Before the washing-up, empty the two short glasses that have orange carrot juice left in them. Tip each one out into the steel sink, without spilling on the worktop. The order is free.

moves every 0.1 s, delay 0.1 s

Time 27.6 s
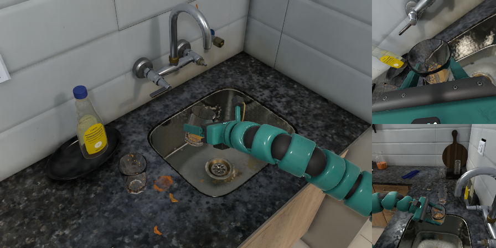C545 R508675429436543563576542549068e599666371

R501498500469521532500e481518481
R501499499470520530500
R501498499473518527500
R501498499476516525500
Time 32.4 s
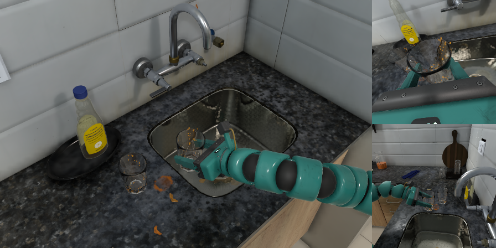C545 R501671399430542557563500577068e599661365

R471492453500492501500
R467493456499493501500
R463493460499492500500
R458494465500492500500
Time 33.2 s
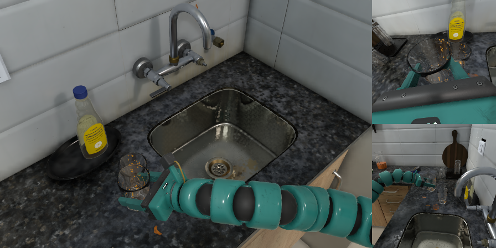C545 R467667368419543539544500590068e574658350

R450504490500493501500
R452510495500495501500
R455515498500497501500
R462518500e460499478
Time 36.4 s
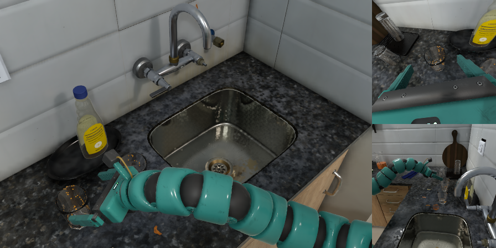C545 R448662359423558528534500594110e549649337

R507479498498501493500
R505484498
R503490498499500499500
hold
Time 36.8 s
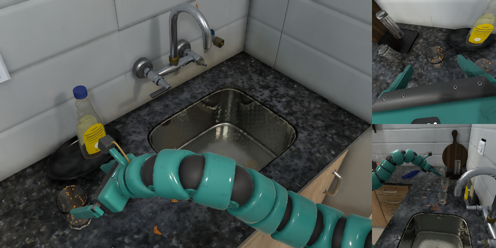C545 R450655359428564527534499594110e545640337

hold
hold
hold
hold
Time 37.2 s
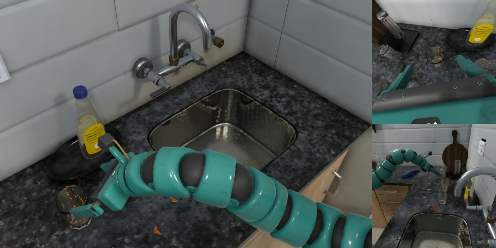C545 R450654359428564526534500594110e545639337

hold
hold
R501499499
hold
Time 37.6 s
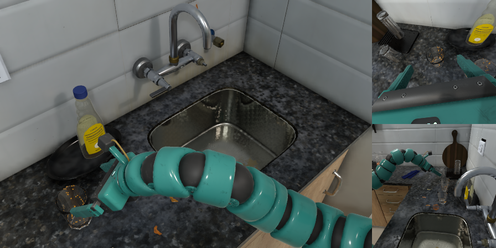C545 R450654359428564526534500594110e545639337

hold
hold
hold
hold
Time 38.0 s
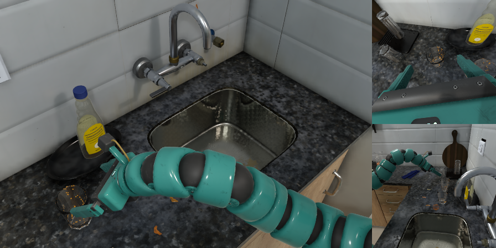C545 R450654359428564526534500594110e545639337

hold
hold
hold
hold
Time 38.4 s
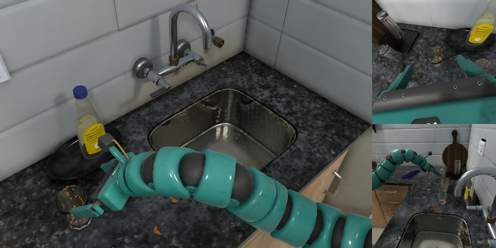C545 R450654359428564526534500594110e545639337

done
